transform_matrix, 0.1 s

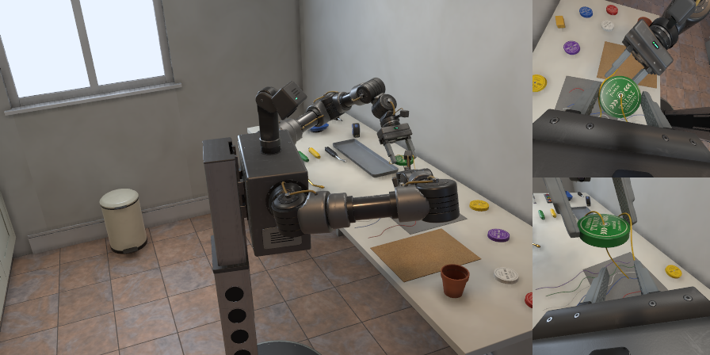R 549 91 191, 38 84 -38, 91 -27 32, 44. L 536 136 252, 12 -70 -70, -99 -17 0, 69. Base. Camera -107 -1478 1019, 8 90 -43, 99 -13 -7
right matrix: -0.168 0.909 0.382 0.549 0.467 -0.268 0.843 0.091 0.868 0.320 -0.380 0.191; gripper: 0.044
left matrix: 0.119 -0.985 0.123 0.536 -0.694 -0.171 -0.699 0.136 0.710 -0.003 -0.705 0.252; gripper: 0.069
base: 0.000 0.000 0.000

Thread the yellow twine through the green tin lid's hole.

right matrix: -0.166 0.909 0.383 0.554 0.467 -0.270 0.842 0.102 0.868 0.319 -0.379 0.188
left matrix: 0.119 -0.985 0.123 0.536 -0.694 -0.171 -0.699 0.136 0.710 -0.002 -0.704 0.252; gripper: 0.055
